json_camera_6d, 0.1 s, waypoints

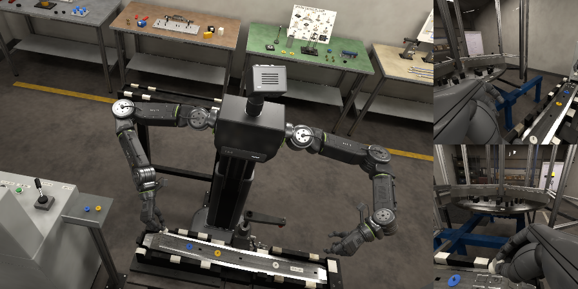R -206 307 1113, 50 76 42, -31 61 -73, 1, tips 13 32 104, 20 46 105, 5 44 106, -8 35 49, -18 34 44. L 385 343 1034, -68 29 67, 52 -45 73, 41, tips 13 -3 98, 13 -76 99, 5 -37 62, -8 -33 55, -18 -33 50. Base. Camera 1287, 11 -67 -73
{"right": {"position": [-0.206, 0.307, 1.113], "rotation": [0.807, -0.230, -0.544, -0.315, 0.611, -0.726], "gripper": 0.001, "thumb": [0.013, 0.032, 0.104], "index": [0.020, 0.046, 0.105], "middle": [0.005, 0.044, 0.106], "ring": [-0.008, 0.035, 0.049], "little": [-0.018, 0.034, 0.044]}, "left": {"position": [0.385, 0.343, 1.034], "rotation": [-0.512, -0.845, -0.158, 0.519, -0.450, 0.726], "gripper": 0.041, "thumb": [0.013, -0.003, 0.098], "index": [0.013, -0.076, 0.099], "middle": [0.005, -0.037, 0.062], "ring": [-0.008, -0.033, 0.055], "little": [-0.018, -0.033, 0.050]}, "base": [0.000, 0.000, 0.000]}

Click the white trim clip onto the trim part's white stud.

{"right": {"position": [-0.125, 0.329, 1.107], "rotation": [0.851, -0.332, -0.406, -0.093, 0.666, -0.740], "gripper": 0.000, "thumb": [0.014, 0.038, 0.103], "index": [0.018, 0.041, 0.104], "middle": [0.005, 0.042, 0.105], "ring": [-0.008, 0.035, 0.049], "little": [-0.018, 0.034, 0.044]}, "left": {"position": [0.384, 0.342, 1.034], "rotation": [-0.511, -0.845, -0.158, 0.519, -0.450, 0.727], "gripper": 0.040, "thumb": [0.012, -0.003, 0.098], "index": [0.013, -0.076, 0.099], "middle": [0.005, -0.037, 0.063], "ring": [-0.008, -0.033, 0.054], "little": [-0.017, -0.033, 0.050]}, "base": [0.000, 0.000, -0.001]}
